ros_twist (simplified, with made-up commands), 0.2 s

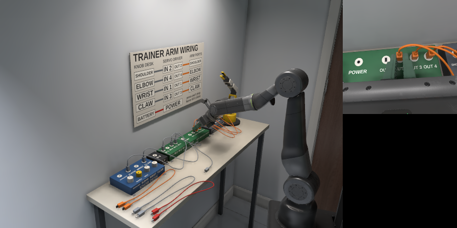R 582 -253 889, 68 -22 -70, -31 -95 0, 11. Base. Camera 247 1079 1463, 32 -89 -34, -94 -33 -1

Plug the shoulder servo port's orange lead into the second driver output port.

twist: {linear: {x: 0.004, y: 0.000, z: -0.005}, angular: {x: 0.00, y: 0.00, z: 0.00}}
gripper: {position: 0.000}
cmd_vel: {linear: {x: 0.000, y: 0.000}, angular: {z: 0.00}}
